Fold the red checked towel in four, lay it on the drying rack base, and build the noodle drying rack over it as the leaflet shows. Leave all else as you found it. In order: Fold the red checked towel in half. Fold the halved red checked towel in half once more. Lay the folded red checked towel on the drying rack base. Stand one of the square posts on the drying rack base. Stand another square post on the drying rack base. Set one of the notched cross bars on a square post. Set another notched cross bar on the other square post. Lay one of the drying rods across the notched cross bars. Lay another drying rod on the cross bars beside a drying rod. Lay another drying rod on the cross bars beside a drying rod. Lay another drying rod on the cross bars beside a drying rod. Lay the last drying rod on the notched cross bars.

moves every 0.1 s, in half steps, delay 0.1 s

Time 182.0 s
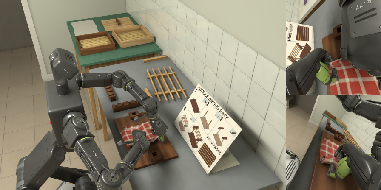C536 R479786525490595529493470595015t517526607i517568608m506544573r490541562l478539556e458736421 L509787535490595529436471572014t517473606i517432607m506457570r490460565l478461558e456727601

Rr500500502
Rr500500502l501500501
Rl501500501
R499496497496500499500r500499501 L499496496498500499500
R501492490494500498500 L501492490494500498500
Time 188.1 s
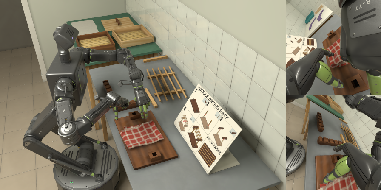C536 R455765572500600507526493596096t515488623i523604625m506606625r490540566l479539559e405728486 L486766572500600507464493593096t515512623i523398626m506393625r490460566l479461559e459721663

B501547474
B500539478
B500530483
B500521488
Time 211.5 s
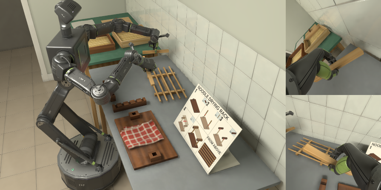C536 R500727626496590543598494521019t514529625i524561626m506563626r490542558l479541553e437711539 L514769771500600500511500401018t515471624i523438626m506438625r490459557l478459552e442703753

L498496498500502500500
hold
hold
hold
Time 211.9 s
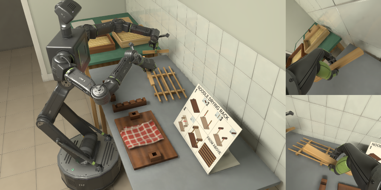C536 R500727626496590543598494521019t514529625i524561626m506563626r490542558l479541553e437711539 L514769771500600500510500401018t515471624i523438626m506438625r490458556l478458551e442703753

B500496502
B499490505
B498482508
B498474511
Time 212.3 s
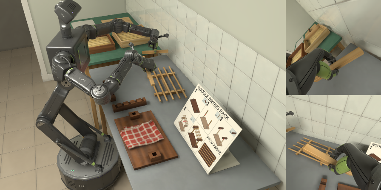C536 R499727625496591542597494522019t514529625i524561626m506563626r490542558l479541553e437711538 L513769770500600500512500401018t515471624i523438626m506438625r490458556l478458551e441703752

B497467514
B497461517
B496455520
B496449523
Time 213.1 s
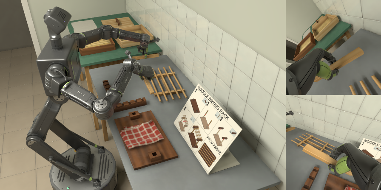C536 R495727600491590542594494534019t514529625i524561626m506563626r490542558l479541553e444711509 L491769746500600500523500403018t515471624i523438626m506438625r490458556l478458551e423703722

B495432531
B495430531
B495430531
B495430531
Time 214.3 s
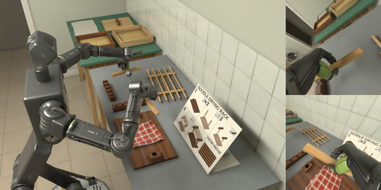C536 R497727551481590538583494556019t515528624i524561626m506563626r490542558l479541553e470711448 L456768692500600500547500412018t515471624i523439626m506438625r490457556l478458551e396703649

B498467515
B498474511
B498481508
B499489505
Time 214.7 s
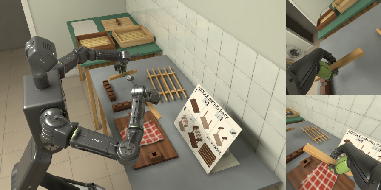C536 R499727542479590537580494560019t515528625i524561626m506563626r490542558l479541553e477711438 L451768680500600500551500414018t515471624i523439626m506438625r490457556l478458551e393703635

hold
hold
R497498501 B500500500
R498500493504500501500 L502494494499502497500t500491498
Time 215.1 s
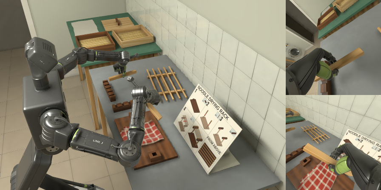C536 R499727541479590537580494560019t515528625i524561626m506563626r490542558l479541553e478711436 L451768679500600500551500414018t515471624i523439626m506438625r490457556l478458551e392703633

R502502482509502505500 L508486484498506493500t500492498i500505498m500504498
R504508470516504510500 L514478473496512486500t500493499i500504499
R504514463521506514500 L520476469494516481500t500494499m500503499
R505518457526508518500 L526472462492518476500i499503499l501500501
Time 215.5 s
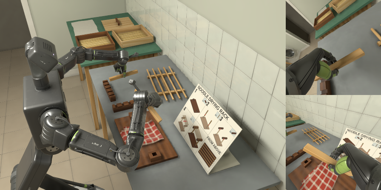C536 R499728538475586545581493558019t515528625i524561626m506563626r490542558l479541553e476713432 L453766676507600497546494411018t514472624i524439625m506438625r490457556l478458551e389702634

R506522451529508519500 L530470457490522473500r500500501
R510524448531508519500 L530468456489524471500l500501501
R510524448533508522500 L532468456489524471500i500502499m500503499l500501501
R507524450533508522500 L532468456489522471500t501494499r500500501
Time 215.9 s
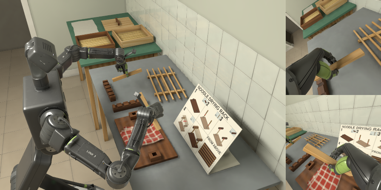C536 R501733528467570564585493552019t515528625i524561626m506563626r490542558l479541553e468721418 L461760667526596487528480406019t514472624i523439625m506438625r490457557l478459552e381700636

R507524450531508520500 L532468456489522471500
R507524450531508520500 L532470456489524471500
R507524450531508521500 L532470456491524471500
R509524450531508521500 L532470458491524471500
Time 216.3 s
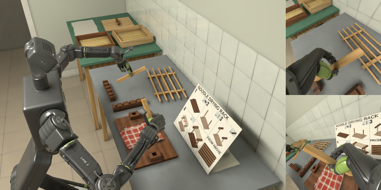C536 R503737518463547580589495545019t515528625i524561626m506563626r490542558l479541553e458726407 L469754657542587474506469405019t515472625i524438625m506438626r490457558l478459553e375700637

R507524451533508520500 L532470456489524471500e487496502
R506524453533508520500 L532472456489522471500e485494501
R505524455531508520500 L530476456489522471500
R505526457529506519500 L525484452489524471500
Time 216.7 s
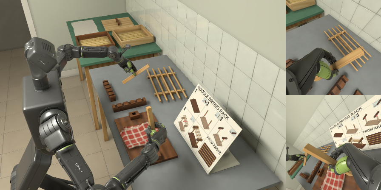C536 R504742510463524589592499539019t515528624i524561626m506563626r490542558l479541553e447735403 L476749648553576462486463408019t515472625i524438625m506438626r490457558l478459553e371699637

R503528461526506518500 L518488449491524471500
R502528471519504513500 L510494446491522471500
R500524481514502509500 L504498442489522471500
R499516491 L498502440489524471500
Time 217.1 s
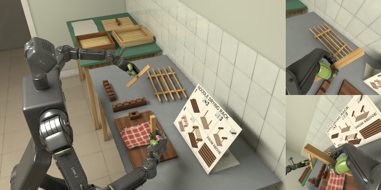C536 R506748501465502594594504535019t515528624i524561626m506563626r490542558l479541553e437746405 L481746635560558445459463417019t515472625i524438625m506438626r490457558l478459553e367701637

R499508497 L492502438489524471500
L488502437489524471500
L488502437488524473500
R499498497 L490500439490522473500
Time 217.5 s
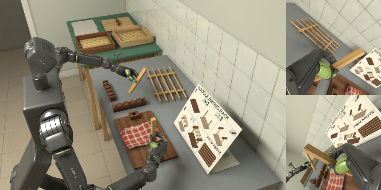C536 R506750501465499594594504535019t515528624i524561626m506563626r490542558l479541553e436748407 L480746623560542432440466427019t515472625i524438625m506438626r490457558l478459553e362703637

L490500444492520474500t502494499r500501501l501500501
L490502444492520474500
L490500444490522473500
L489500441490522473500e490598469
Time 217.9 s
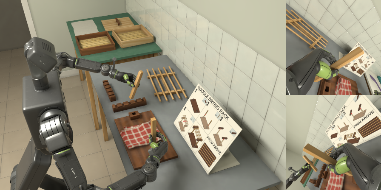C536 R506750500465500594594504535019t515528624i524561626m506563626r490542558l479541553e436748407 L478746609554524419422476441019t516472625i524438625m506438625r490458559l479459553e360711635

L489500441489522471500e493612455
L487504440489522471500e498614444
L488504443491522471500e507606439
R498498499502502501500 L491508448492520476500
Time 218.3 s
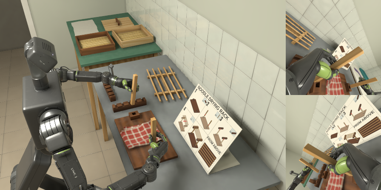C536 R506750500465500594594504535019t515528624i524561626m506563626r490542558l479541553e436748407 L476746595542507410410490457019t516472625i524438625m506438625r490458559l479459554e358733627

L494512458492516480500
L495514471496510486500
R498498499 L497512484498504493500
L498506495499502497500
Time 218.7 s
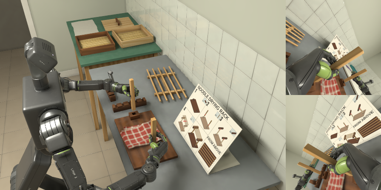C536 R506750500466499594594504534019t515528624i524561626m506563626r490542558l479541553e435748407 L474749587534499406406500466019t516472625i524438625m506438625r490458559l479459554e361748616

L498502499
hold
hold
hold
hold
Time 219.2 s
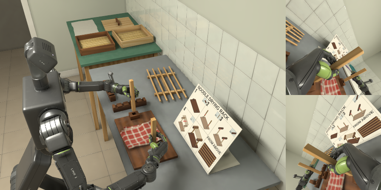C536 R506750500466499594594504534019t515528624i524561626m506563626r490542558l479541553e435748407 L474750587533498406406500467019t516472625i524438625m506438625r490458559l479459554e361749615

L498498499
Lt500494498
L497498501
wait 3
R499500496498502499500 L499502497
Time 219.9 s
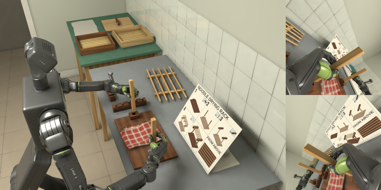C536 R506750500466499594594504534019t515528624i524561626m506563626r490542558l479541553e435748407 L474750587533498406406500467019t515472624i524438625m506438625r490458559l479459554e361749615

R498504493499504497500 L499508496502500501500
R499508491499506497500 L500510494504502501500
R499510491500506500500 L500510494504502501500
R499510491500506500500 L501512496504500501500
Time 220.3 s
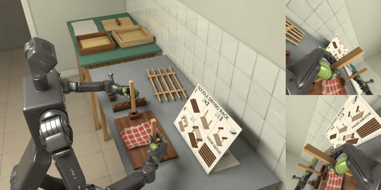C536 R506751499469500595595503531019t515528624i524561626m506563626r490542558l479541553e434749406 L475752587532499405405500468019t515472624i524438625m506438625r490458559l479459554e362749615

R500510494 L501512496
R499510496498502499500 L499512496501500503500
R498510499 L499510497
R498510499 L498510499
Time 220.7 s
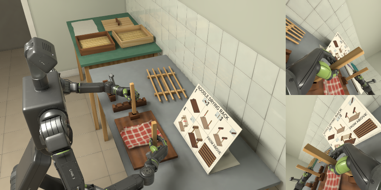C536 R507754498471501596596504529019t515528624i524561626m506563626r490542558l479541553e432750406 L475755586532501405405499468019t515472624i524438625m506438625r490458559l479459554e363750614

R498508499 L498510499
R498504499 L498508499
L498506499
R498502499
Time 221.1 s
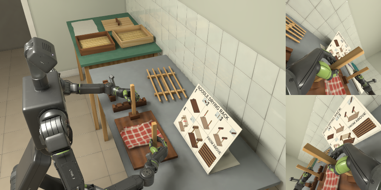C536 R507755498472501596596504528019t516528625i524561626m506563626r490542558l479541553e432751407 L475757586532501405405499468019t516472624i524438625m507438625r490458559l479459554e363751614

Rt499506499m500498499
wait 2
Rt499516496i498491497m500494498r500499501l500500501 Lt499485496i499507499m499507497
R498502499t500529489i497484494m499488495 L498504499t501472490i498513496m499513494
R498506499t502539481i496478490m499483491r500500499l500500499 L498508499t503462482i497519493m499519490r500499499l500500499
R498514499m499483491r500501498l500501498 L498514499i497519492r499499498
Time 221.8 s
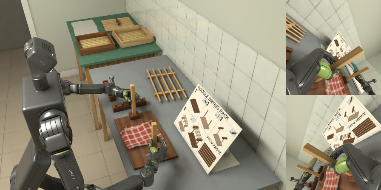C536 R507755498472501596596504528017t516530625i523561626m506562625r490542559l478541554e432751407 L475758586532501405405499468017t517470624i524438626m506438625r490458559l479459554e363751613

R498520499t503538482i498477490m499482491r500501498e498504506 L500520500t502462482i496521492m498520490l500499498
R497526501i499476490r500501498l500501499e498506506 L500526500r500499498
R497530501i496477490e497508508 L500530500
R500530500t497540481i490480491m501483492 L498534499
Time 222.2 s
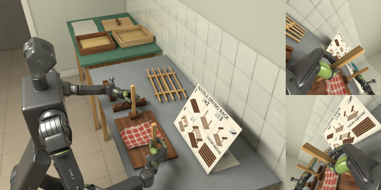C536 R506757498472500596596503528016t519530625i528560625m505562625r490542557l478542552e432752408 L475759586532501405405500468016t519469624i525438626m509439625r490457557l478459552e364752612

R500534500 L498536499
R499536502 L500538500
R499534502t495539481i496477490l501500499 L500536500
R499532502 L500534500t498463482i496521491m495521489
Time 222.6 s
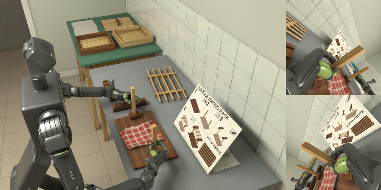C536 R506761498472500596596503528016t522531625i523561626m506562625r490543556l478542552e431753410 L475763586532500405405500468016t520469624i524438626m510438625r490457556l478458551e365754610

hold
hold
hold
Rt494540481m498484493
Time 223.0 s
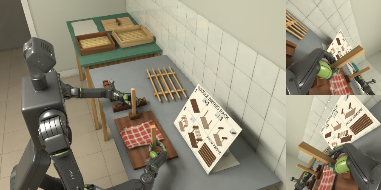C536 R506763498471500596596503529016t521529625i532559625m506561625r490543556l478542551e431754411 L475765586532500405405501468015t519469624i523438626m508439625r490457556l478458551e365755609

Lt497463481
R502512501 L499516502
R502510501 L499514502
L500512500
R500508500t496531487i490482492m500488494 L500510500t498472488i498516494m498516492
R501506498t498511497i496495498m500496498 L499508502t499490497i500505498m499506498
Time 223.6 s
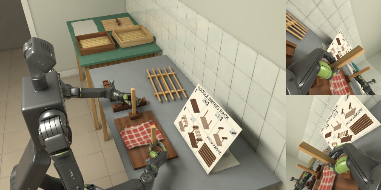C536 R506763498471500596596503529016t520529625i531559625m505561625r490543556l478542551e431754411 L475765586532501405405500468015t518469624i523438626m508439625r490457556l478458551e365755609

R501506496t500499500i501501500m500501500 L498506506t500501500i500499500m500499500
R505502485t500497500i503503500m500503500 L492502516t500503500i500497500m500497500
R507494473t500496500i502504500m500505500 L488494528502500501500t500504500i499495500m500495500e494484517
R510480465496500499500t498491499i500513499m500511500r500499502l500498504 L486482533506500502500t498509500i500490500m500489500r500502503l501502502
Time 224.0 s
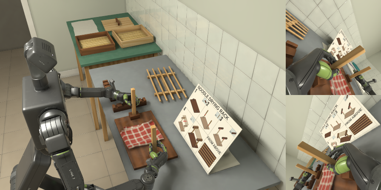C536 R507764497472501596596504528021t520526625i531561625m505563625r490543556l478542551e431754410 L475766587532502405405499468021t519472624i523436626m508436626r490457556l478458551e364754610

R509472463489500496500t495503499i493499500m501496500r500497510l500497509 L486474533511500504500t496496501i501505500m499506500r500503510l501503508
R506466472482500491500t495503499i492493500m501495500 L489466526519500507500t497495500i501507499m499506499
R502464482475498491500t497502500i494494500 L492462516525500507500t498493500i500508499m499507499
R500460494470498489500i498494500m500495500l501500501 L495460507531500509500t500494500i500507500m499506500
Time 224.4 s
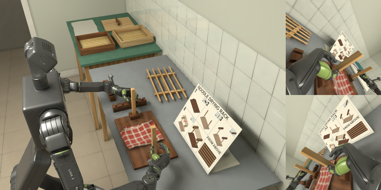C536 R509759490472509596596503528024t516525624i526564625m506564626r490540564l478539558e432747404 L472761594532510406405499468020t515472625i524437626m507437626r490460565l479461558e361747617

R500458500466498488500i499495500m500495500e534416451 L499458497534500512500i500505500
R497458503464498487500m500495500 L501456496536500513500t500495500i500506500m500505500
R497456503464498487500i500495500m500494500 L499458496536500513500t500494500i500506500m500506500
R495456502464498487500i500495500m500495500 L500458494536500513500t500494500i500506500m500506500
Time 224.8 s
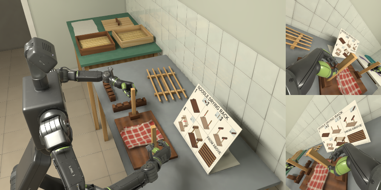C536 R509753489472531591596503529019t515524624i524558625m506559626r490540566l479539560e439730394 L472755595530532410405499468009t515467625i524443626m506442626r490460566l479461559e360732628

R495458502464498487500i500495500m500494500 L500458494536500513500t500494500m500505500
R497458503464498487500t501508499i499498499m500498499 L499458496536498513500t500497499m500501499
R497458503464498487500t502521495i498492497m499493496r500501498l500501498 L498458493536498513500t501488496i498506498m500506497r500500499l500500499
R497460503464498487500t500507500i500499500m500498500r500501500l500501500 L500460494536500513500t503476489i496512494m499512493r500500497l500500498
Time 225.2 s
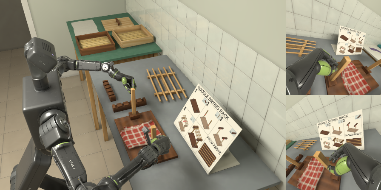C536 R509744489475560576595501530011t515526624i523552625m506552625r490540566l479539560e444715390 L472746594525560425405499467000t515460625i524449626m506449626r490460566l479461559e362717634

R498460506464500487500t499501501r500500501l500500501 L500460494536500513500t503473487i496514494m499513493l501500497
R498460506464500487500t499499502 L500460494536498513500t502482492i498509496m498508496r500500497l501499497
R496460505464498487500t500503500 L501460492536498513500t500492497i499504499m499503499r500500497
R495460507466498488500t500505500 L502464488534500512500t499502500i498500500m501498501r500500497l500500498
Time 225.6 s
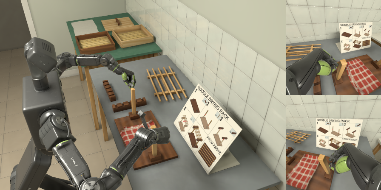C536 R509736490481580558595500530001t515534624i523551625m506550625r490540566l479539560e450712393 L472738594519580444406499466000t515453622i525451625m504453623r490460563l479461556e368712635

R495462509466498488500t500505500 L503470486536500513500t499502500i499501499r500500497l500500498
R493470513464498487500 L507478481536500513500r500499498l500499498
R489478519464498487500t500504500 L509484474536500513500l500499499
R487486525464498487500t501511496i499494498m499495497r500500499l500500499 L509490467536500513500i500499500m500499501l500499501
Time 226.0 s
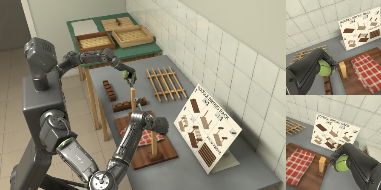C536 R508729491489593535595500531000t515539624i523551625m506550625r490540566l479539560e459711401 L473733592511594467406499466000t515458623i524451625m505452624r490460559l479460554e381711634

R484492528464498487500t503525488i497487494m499488492r500500497l500500497 L509494467534500512500t500499499r499499501l500500501
R484496526468498489500t504529485i496485493m499486491l501500497 L510496472530500511500
R485496524474498491500t502518492i496490496m501492496r500500497l501501497 L509498475526500509500t499499499r500500501
R488498517480498495500t501506497i499495498m502499500r500500497l501501497 L504498482519500507500i501498500m500498500
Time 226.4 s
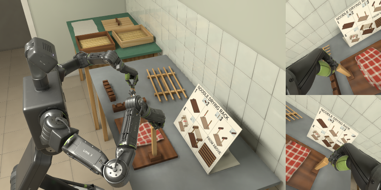C536 R506728495496599512595499532000t515546622i525549625m504546622r490540564l478539558e469710414 L475732587504599489406499466000t515458623i524452625m505452625r490459560l479459554e397709630

R492498510489500496500t500497500i501497499m501503502r500500497 L500498487511500504500
R496498505494500498500t498496500i500498499m500504502r500500497l500500498
Ri500499500l500500498 L499498497
Rt499497501m499503502r500501499l500501499
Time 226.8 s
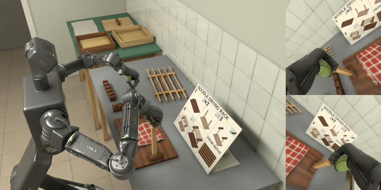C536 R505728498501600500594500533000t516545622i524551626m506546623r490540561l479540555e473709420 L477732584499600501406499466000t514458623i524452625m505451624r490459560l478460554e403708627

Rt499497501
Rr499501501l500500501
Rt499498500m500503501
Rm500503501
hold
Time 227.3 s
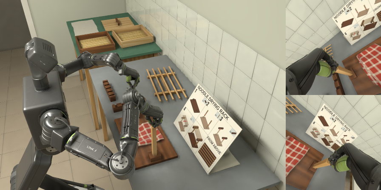C536 R505728498500600499594500533000t516544622i525551626m505547624r490541560l479541554e473709420 L477732584499600501406499466000t514458623i524452625m505450624r490459560l478460554e403708627

R496498501 Lm500501500
hold
Ri499498499
Rl501500501
L497496501
R497498501 L497492503
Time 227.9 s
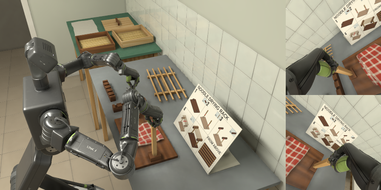C536 R505728498500600499594500533000t515542622i524550625m505549625r490541560l479541555e473709420 L477732584499600501406499466000t514459623i524452625m505451625r490459560l478460554e403708627

R497500501m501500500 L497490503
R497502501 L497492503
R497504501m500499500 L497498503
R497506501m500499500 L497504501
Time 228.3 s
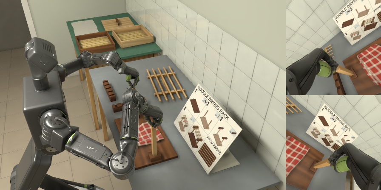C536 R505728499500600499594500533000t515542622i524550625m506549625r490541560l479541555e473709420 L477731585499600501406499466000t514459623i524452625m505451625r490459560l478460554e403708627

R498508499t500501501 L498508499
R496512499 L498510499
R496516499t500501500 L498510499
R497520497 L500510500
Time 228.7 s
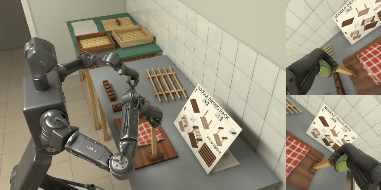C536 R505729499501600500594499533000t515542623i524549625m505549625r490541560l479541555e473709420 L476732585499600501406499466000t514459623i524452625m505451625r490459560l478460554e402709627

R499526497 L501512498t501492497i500501499m500503498l500500501
R499528497 L501518498t503477490i497508495m500510494
R499530497 L500522500t505466481i495514492m499516490r500499499l500500499
R499530497 L498526499t506466481i495514492m499516490r500499497l501499498
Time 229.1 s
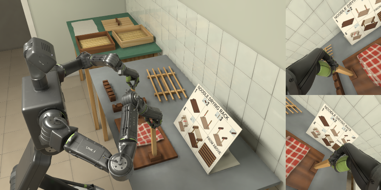C536 R505730499501600500594498533000t515541623i524548625m505549625r490541560l479541555e472710420 L477733585501600501406501466000t514455622i524454624m506451624r490459561l478460555e402709627

R499530497 L497530501
R498532499t500501500 L497536501m498516490r499499497l500499498
R498536499t501507497i500499499m500497498 L497540501t506469482i496514492
R498542499t503522490i497492496m500491494 L499544502l500500498
